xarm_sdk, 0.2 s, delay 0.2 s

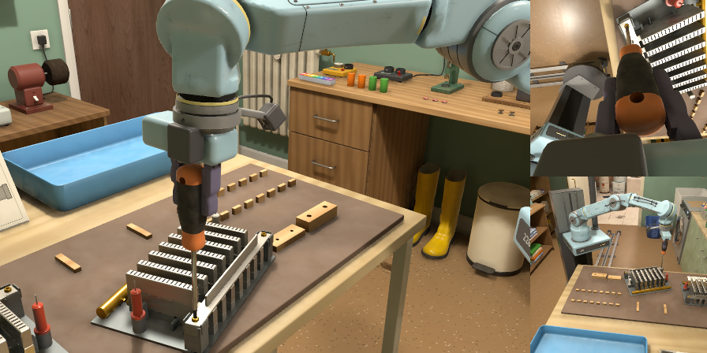R 705 278 222, 5 3 -100, 84 -54 2, 31. Base. Camera 616 791 476, 4 -92 -40, -100 -5 1
arm.set_servo_cartesian([705.3, 278.1, 221.6, 178.6, -3.0, 57.6])
arm.set_gripper_position(366)
base.move(0.0, 0.0, 0.0)

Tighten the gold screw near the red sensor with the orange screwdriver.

arm.set_servo_cartesian([709.9, 285.9, 213.5, 180.4, -4.7, 10.7])
arm.set_gripper_position(265)
